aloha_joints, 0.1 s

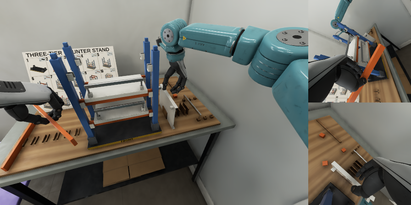R joints 120 25 -106 61 -80 97 -57, 630 -217 986, 0 45 -89, 0 -89 -45, 27, tips 15 25 124, 21 68 125, 5 68 125. L joints 101 57 -63 125 83 -74 4, 492 175 1046, 30 12 -95, -51 86 -6, 2, tips 19 -39 122, 23 -57 124, 7 -55 122. Torso joints 213. Base. Head -16 38. Camera 192 -23 1279, 76 -22 -61, -27 -96 0
[1.769, 1.004, -1.098, 2.180, 1.445, -1.292, 0.071, 0.02, 0.019, -0.039, 0.122, 0.023, -0.057, 0.124, 0.007, -0.055, 0.122, 2.103, 0.441, -1.843, 1.069, -1.404, 1.694, -0.988, 0.28, 0.015, 0.025, 0.124, 0.021, 0.068, 0.125, 0.005, 0.068, 0.125, 0.213, 0.000, 0.000, 0.000, -0.278, 0.662]

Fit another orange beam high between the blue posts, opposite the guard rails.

[1.926, 0.801, -1.113, 2.194, 1.389, -1.489, 0.439, 0.00, 0.020, -0.060, 0.113, 0.021, -0.047, 0.120, 0.005, -0.046, 0.118, 2.102, 0.442, -1.843, 1.070, -1.405, 1.693, -0.988, 0.29, 0.015, 0.026, 0.124, 0.021, 0.068, 0.125, 0.005, 0.067, 0.124, 0.213, 0.000, 0.000, 0.000, -0.277, 0.662]
